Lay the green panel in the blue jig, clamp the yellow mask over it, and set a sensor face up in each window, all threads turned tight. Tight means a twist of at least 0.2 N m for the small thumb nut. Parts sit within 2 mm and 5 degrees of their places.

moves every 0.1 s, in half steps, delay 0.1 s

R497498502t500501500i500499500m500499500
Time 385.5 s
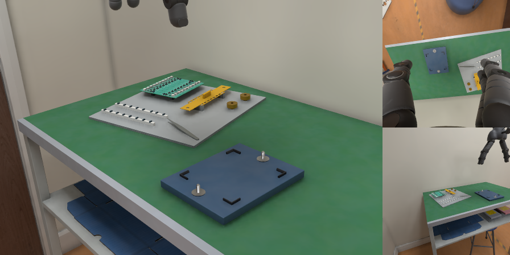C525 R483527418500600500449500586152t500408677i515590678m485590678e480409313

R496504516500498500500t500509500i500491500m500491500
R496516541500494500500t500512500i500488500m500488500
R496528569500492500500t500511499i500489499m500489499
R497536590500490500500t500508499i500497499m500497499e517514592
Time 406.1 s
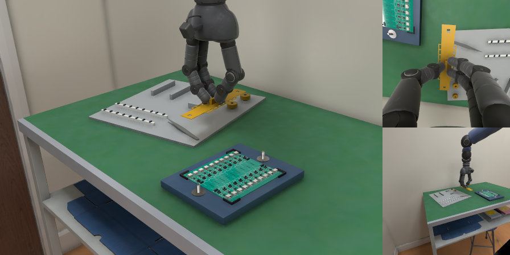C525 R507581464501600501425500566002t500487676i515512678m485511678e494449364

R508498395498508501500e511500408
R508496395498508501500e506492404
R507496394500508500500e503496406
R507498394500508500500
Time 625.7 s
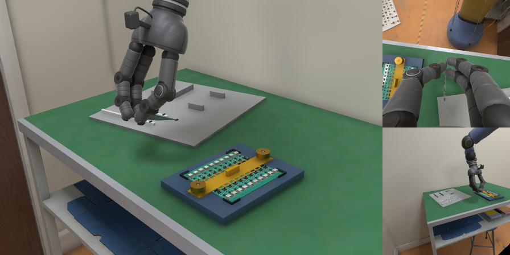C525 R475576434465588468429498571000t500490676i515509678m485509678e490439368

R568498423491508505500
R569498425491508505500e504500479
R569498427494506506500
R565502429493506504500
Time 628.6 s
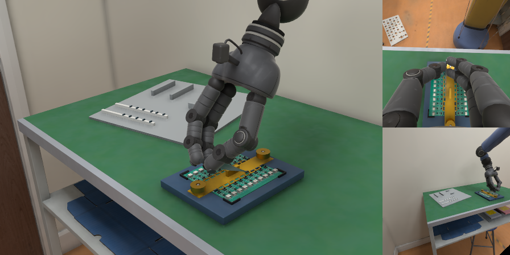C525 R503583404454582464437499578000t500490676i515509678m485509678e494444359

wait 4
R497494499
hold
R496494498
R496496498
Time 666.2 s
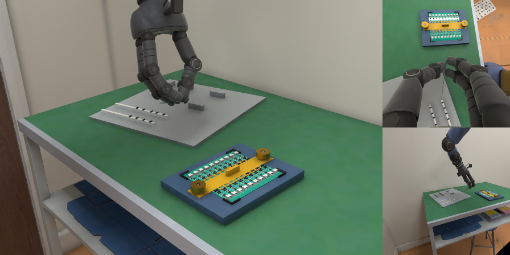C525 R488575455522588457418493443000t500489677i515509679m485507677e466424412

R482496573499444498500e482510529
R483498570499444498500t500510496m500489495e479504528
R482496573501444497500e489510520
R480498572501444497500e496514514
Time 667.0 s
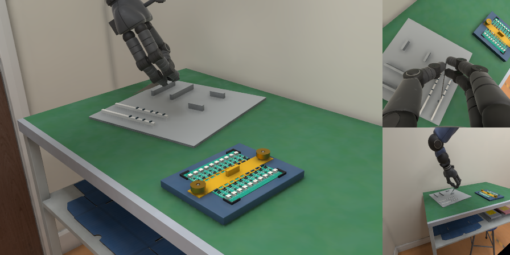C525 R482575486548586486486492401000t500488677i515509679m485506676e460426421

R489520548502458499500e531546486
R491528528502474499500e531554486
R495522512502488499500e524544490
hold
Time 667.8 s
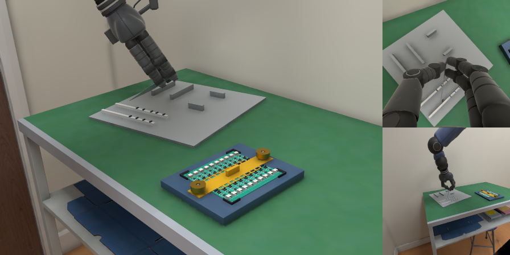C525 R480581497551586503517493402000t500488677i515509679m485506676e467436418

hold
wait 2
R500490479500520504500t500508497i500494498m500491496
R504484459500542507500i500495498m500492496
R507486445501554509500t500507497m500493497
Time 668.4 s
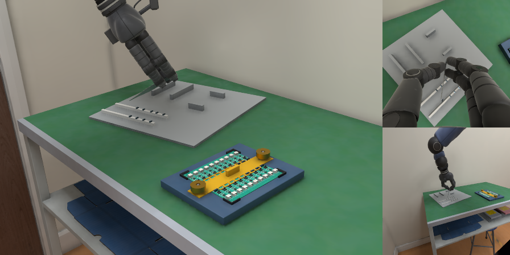C525 R480580495549587498508493401000t500488677i515510679m485506676e468437416

R506492439502556511500i500496498m500494497e518514480
R506496434503558510500e509492483
R506494434505558509500t500507497e511490480
R506494434505558509500m500494497e514488473
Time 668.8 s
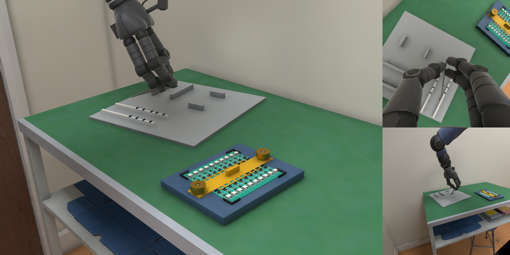C525 R482579483541590484474494404000t500488677i515510679m485507677e470437413

R507496433505558509500t500506498e518490467
R508496435505558509500e527500454
R507496433507558508500
R506498431508558507500
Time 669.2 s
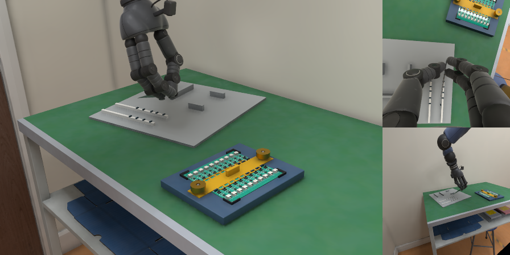C525 R483578467524593473433496425000t500488677i515510679m485507677e477434400

R508498430507558505500
R507498433507558505500
R506498434509556504500
R505498432509556504500e540520402
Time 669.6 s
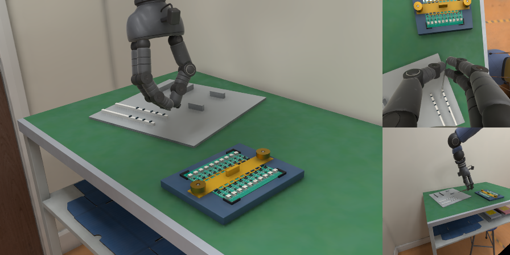C525 R485579453509596472409497459000t500488677i515510679m485507677e487439381

R506496431510556501500e535518398
R506496431510558501500i500496499m500495498e532522393
R506498431510558501500e528524386
R505496432511556498500
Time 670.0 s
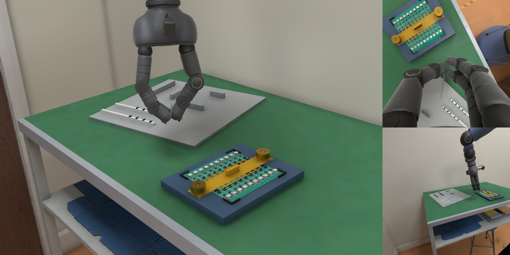C525 R486579440499597477400497494000t500488677i515510679m485507677e492441364

R505498432510556497500
R505498432510556497500
R505498432509556495500
R504498431507558496500e502520388
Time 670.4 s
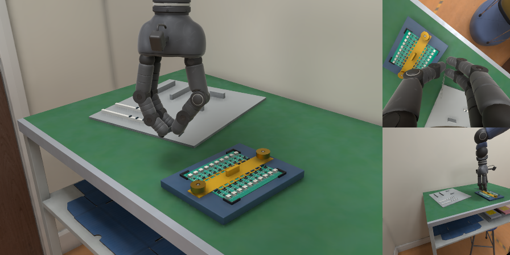C525 R488578426493599487406498534000t500488677i515510679m485507677e496445339

R504498431506558494500e497518388
R504498431508556493500e491520394
R503506433507552492500
R504526440503538494500
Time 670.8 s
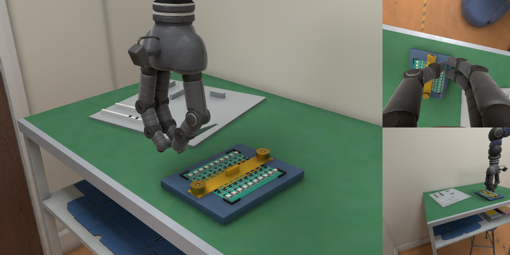C525 R490579410494600496431499573000t500488677i515510679m485507677e494450311

R503546450501522497500
R501552469e501552469
R499546487e503544489
R496528498
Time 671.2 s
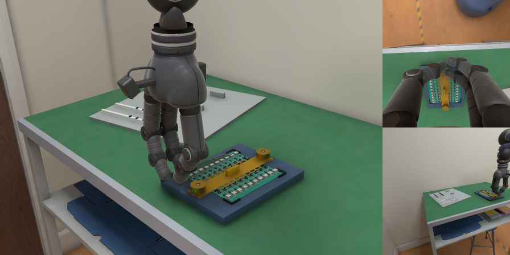C525 R490588401495600498442499582000t500488677i515510679m485507677e494458304

hold
hold
hold
hold
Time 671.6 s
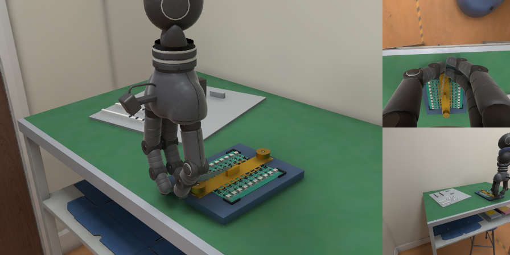C525 R490591400495600498442499582000t500488677i515510679m485507677e494459304

hold
hold
hold
R498496501
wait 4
R499500503498502504500
R502502503497502506500
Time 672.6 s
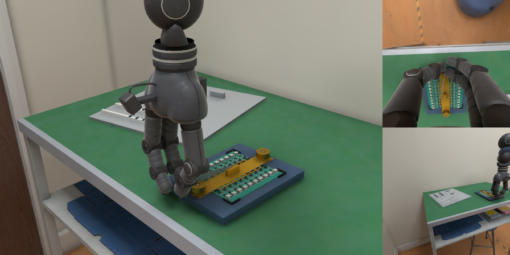C525 R490591401495600498442499582000t500488677i515510679m485507677e494459305

R502500503497500506500
hold
hold
hold
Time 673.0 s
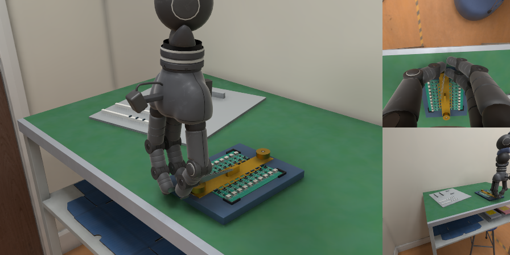C525 R491591401491600496442498582000t500488677i515510679m485507677e495459306

R498498501
hold
hold
hold
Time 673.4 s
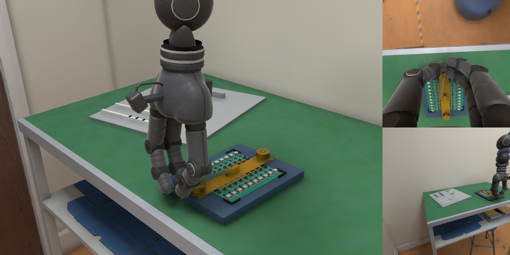C525 R491591401492600496442498582000t500488677i515510679m485507677e495459306

Rt500503499i500498499m500497499
Rt500501500i500499500m500499500
R497498499t500498500i500502500m500501500
Rt500497500i500503500m500503500
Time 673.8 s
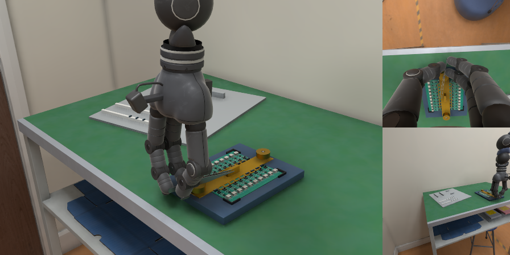C525 R491591401492600496442498582000t500487678i515511679m485508677e495459306

Rt500496500i500504500m500504500
Rt500494499i500507499m500507500
Rt500496499i500505499
Rt500498499i500503499
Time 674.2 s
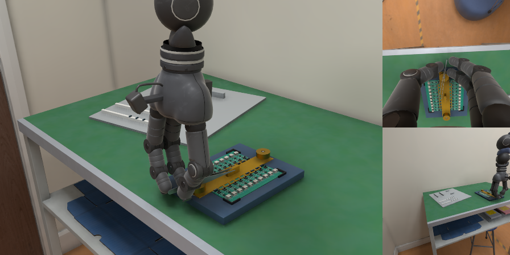C525 R491591401492600496442498582010t500482677i515516679m485513677e495460306

Rm500502501
Rt500501500
Rm500501501
Ri500499500
R498498501501504497500
R496498500502510492500
R495498499505516488500
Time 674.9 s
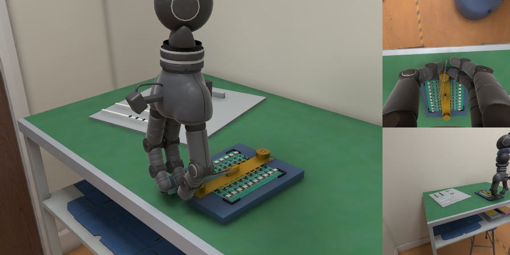C525 R491592401493600496444499583013t500482677i515517678m485517678e494460305

R495498499506516487500
R496500500504512491500
R496500500502506496500
hold
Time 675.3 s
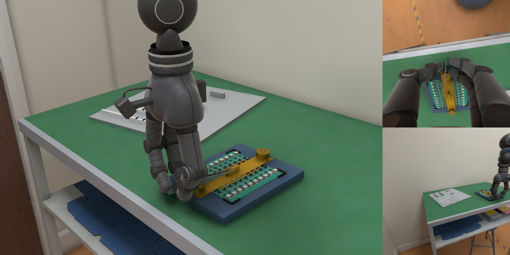C525 R491592401500600500452500588013t500482677i515517678m485517678e494461302

R498496501
hold
hold
hold
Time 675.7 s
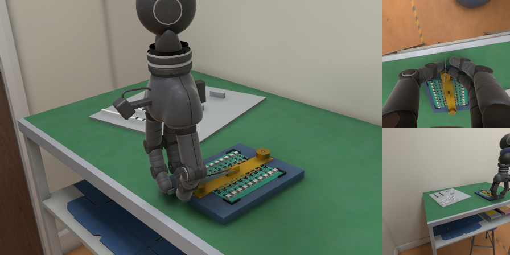C525 R491592401500600500453500588013t500482677i515517678m485517678e494461302

Rt500505500i500495500m500494500
hold
Rt500505500i500495500m500494500
Rt500505500i500495500m500494500
Rt500505500i500495500m500498500
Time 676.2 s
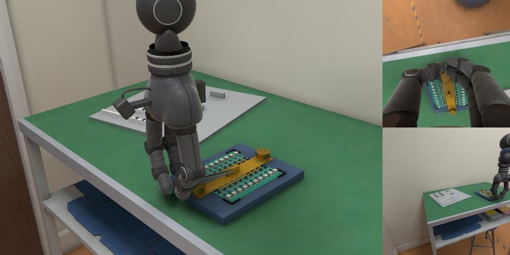C525 R491592401500600500453500588002t500487677i515512678m485511679e494461302

Rt500501500i500499500m500498499
Rt500503498i500498499m500496498
Rt500506497i500496498m500493497
Rt500505497i500497498m500495497
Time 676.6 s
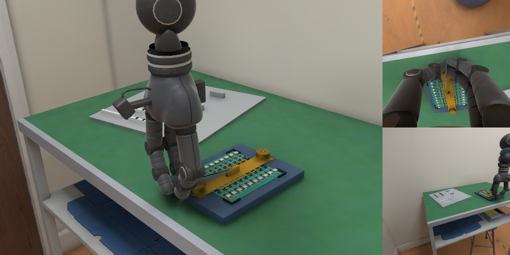C525 R491592401500600500453500588000t500488677i515510678m485511679e494461302

Rt500505498i500496498m500494498
hold
hold
hold
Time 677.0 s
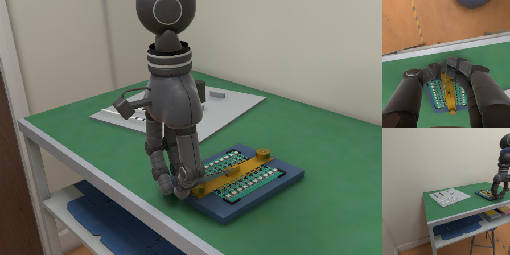C525 R491592401500600500453500588000t500489676i515510678m485510678e494461302

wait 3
Rt500502499i500498499m500497499
Rt500499500i500499500m500499500
Rt500498500i500502500m500502500
Rt500498500i500503500m500503500
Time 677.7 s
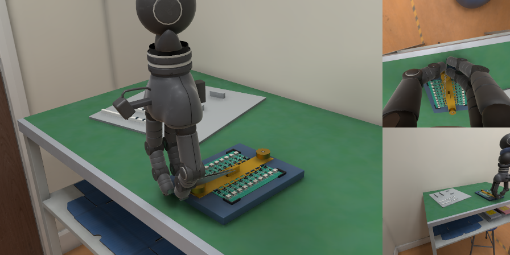C525 R491592401500600500453500588001t500487677i515510678m485511679e494461302

Rt500497500i500505500m500504500
Rt500495500i500505500m500507500
Rm500505500
hold
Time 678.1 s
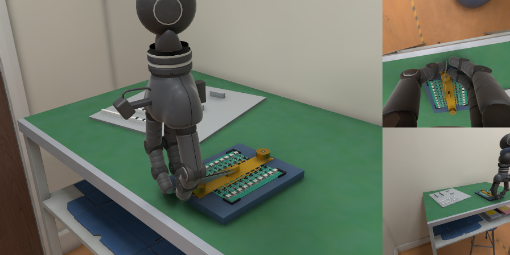C525 R491592401500600500453500588011t500483677i515516678m485517679e494461302

hold
Ri500501500m500500499
hold
hold
R497498499
R495498499
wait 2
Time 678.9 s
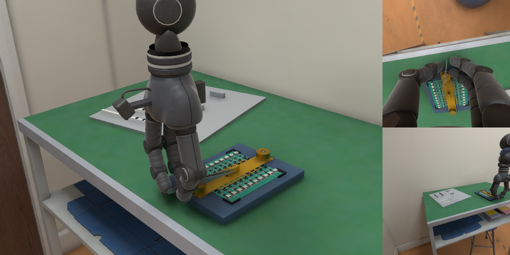C525 R491592401500600500453500588013t500482677i515517678m485517678e494461302

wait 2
Rt500505500i500495500m500496500
hold
Rt500505500m500496500
Rt500505500i500495500m500496500
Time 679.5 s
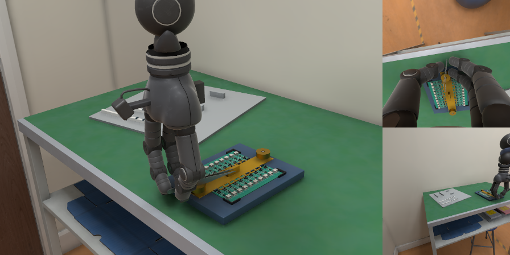C525 R490592401500600500453500588007t500485677i515514678m485515678e494461302

Rt500505500i500495500m500496500
Ri500495500m500496500
Rt500502499i500499499m500499500
Rt500505497i500497498m500498498
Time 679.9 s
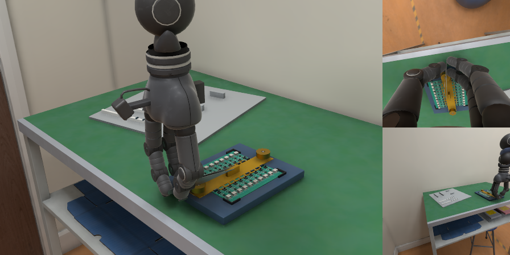C525 R490592401500600500453500588000t500489677i515510679m485512678e494461302

Rt500508496i500495497m500496497
Rt500507497m500495498
hold
hold
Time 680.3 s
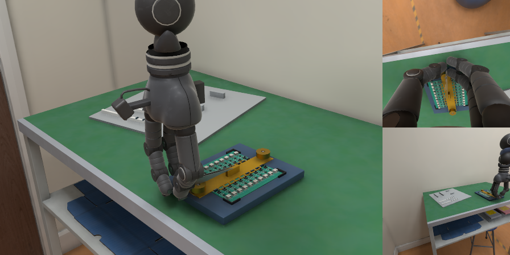C525 R490592401500600500453500588000t500490676i515510678m485512678e494461302

hold
hold
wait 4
R498494501t500505498i500496499
R498490501m500496499
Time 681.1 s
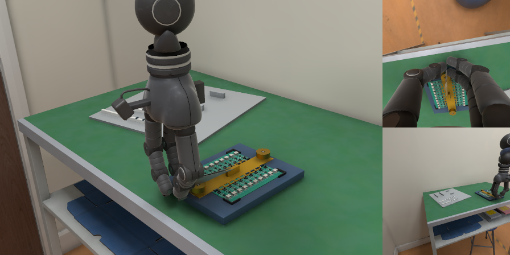C525 R490592401500600500453500588000t500490676i515510678m485511678e494461302

R497486499t500504498i500497499
R496480500m500497499
R498464504498500501500
R502452508498498504500e498470508
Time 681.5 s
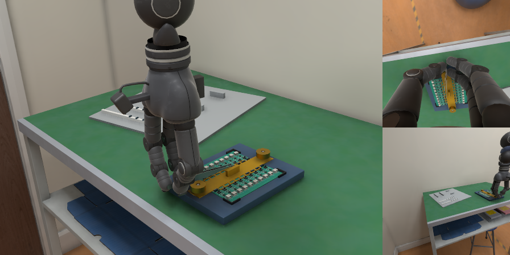C525 R490589400500600500453500588000t500489676i515510678m485511678e493460301

R510454513492494514500t500504499e503468529
R515464517486488524500e509478555
R520478526482486529500
R523488528480486530500e515480605
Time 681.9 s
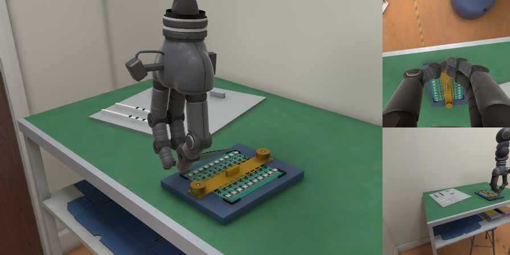C525 R493581403488599493448499585000t500489677i515510678m485511678e494454307

R524498530479486528500e511470626
R523500531481486527500e505466639
R517510525483488522500e500478630
R514516515486490515500e499498605
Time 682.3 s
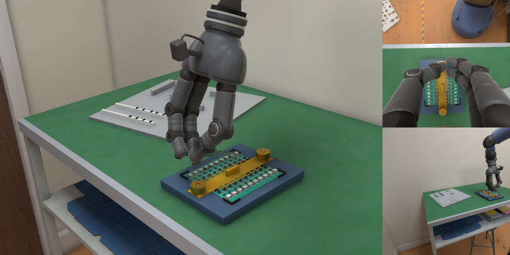C525 R498581409468592477439498579000t500489677i515510678m485511678e496447337

R506514506e500510560
R501504502497498502500
hold
hold
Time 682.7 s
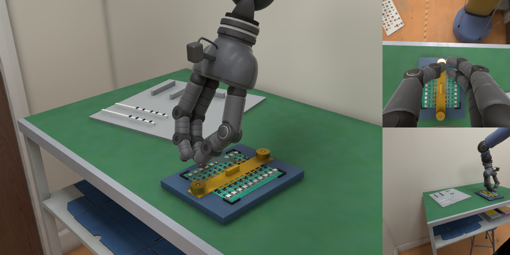C525 R499584410465589472437499578000t500489677i515510678m485511678e496447344

Ri500498499
R497498502
hold
Ri500497499
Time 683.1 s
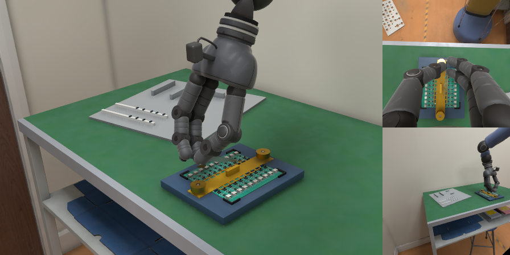C525 R499584410465590472437499577000t500489677i515511678m485511678e496448345

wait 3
R496498505
R494500506
R496500505
R497500502
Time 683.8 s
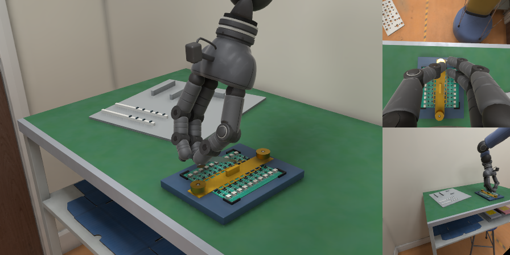C525 R498584410465590472437499577000t500489677i515511678m485511678e496448345

R498500501
R498500501
R499502503
R499504503
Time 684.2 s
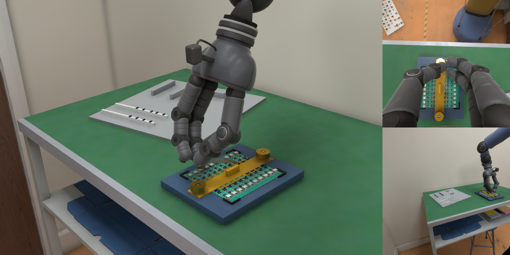C525 R498585411465590472437499577000t500489677i515511678m485511678e496448346

hold
hold
hold
hold
hold
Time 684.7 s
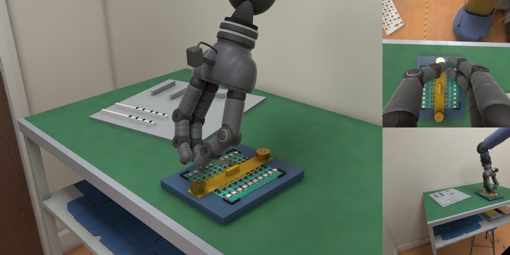C525 R499585411465590472437499577000t500489677i515511678m485511678e496449346

hold
hold
R497494499
R496492500
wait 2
R496498500
R496500500
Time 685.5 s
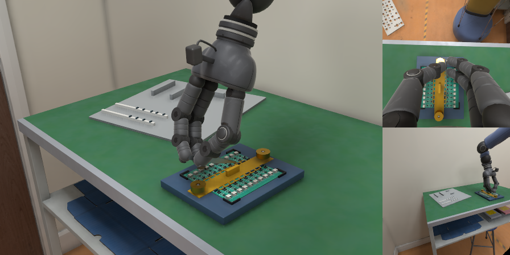C525 R498585411465590472437499577000t500489677i515511678m485511678e496448346

R497502499
R498502501
R498502501
hold
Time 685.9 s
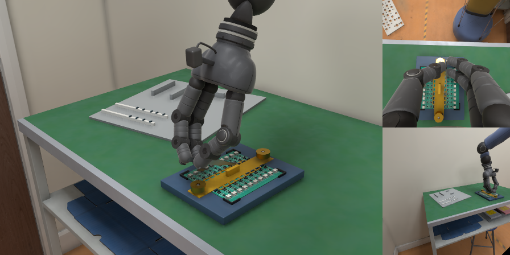C525 R498586411465590472437499577000t500489677i515511678m485511678e496449346

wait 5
Rt500506497i500495498m500495498
Rt500509496i500493497m500493497
Rm500492497
Rt500509496i500492497
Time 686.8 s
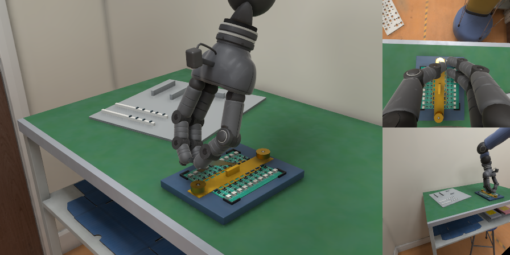C525 R498586411465590472437499577000t500490676i515510678m485511678e496449346

hold
hold
hold
hold
